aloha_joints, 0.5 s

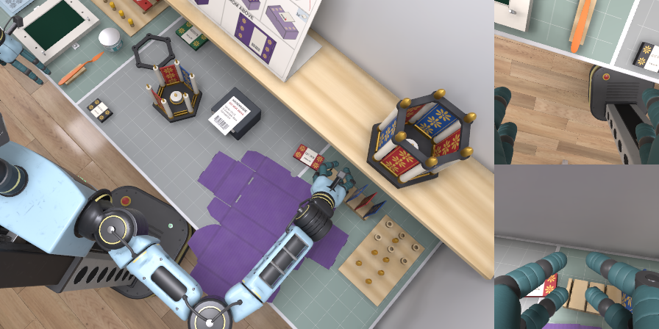R joints 98 111 -98 96 -79 37 -106, 466 -619 175, 81 -6 -58, -9 -100 -1, 16, tips 19 -16 131, 19 16 131, -19 16 131, -19 -16 131. L joints 13 93 5 133 -75 102 -46, 326 322 190, 0 0 -100, 0 -100 0, 112, tips 19 66 131, 19 -66 131, -19 -66 131, -19 66 131. Torso joints 632. Base. Camera 121 -524 1154, 25 13 -96, 47 -88 0
[0.232, 1.615, 0.095, 2.322, -1.311, 1.777, -0.795, 1.00, 0.019, 0.066, 0.131, 0.019, -0.066, 0.131, -0.019, -0.066, 0.131, -0.019, 0.066, 0.131, 1.707, 1.937, -1.707, 1.683, -1.385, 0.641, -1.848, 0.14, 0.019, -0.016, 0.131, 0.019, 0.016, 0.131, -0.019, 0.016, 0.131, -0.019, -0.016, 0.131, 0.632, 0.000, 0.000, 0.000]

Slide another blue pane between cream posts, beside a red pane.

[0.241, 1.612, 0.087, 2.322, -1.313, 1.780, -0.795, 1.00, 0.019, 0.066, 0.131, 0.019, -0.066, 0.131, -0.019, -0.066, 0.131, -0.019, 0.066, 0.131, 1.699, 1.845, -1.729, 1.418, -1.386, 0.605, -1.843, 0.14, 0.019, -0.017, 0.132, 0.019, 0.017, 0.131, -0.019, 0.016, 0.131, -0.019, -0.016, 0.131, 0.632, 0.000, 0.000, 0.000]
